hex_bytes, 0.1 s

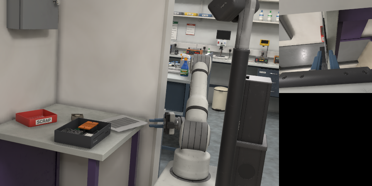R 105 535 1772, -99 4 -10, 4 100 1, 18. Camera 544, 2 21 98, 100 -8 0

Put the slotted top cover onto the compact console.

7FC7FA83F800800800D5F
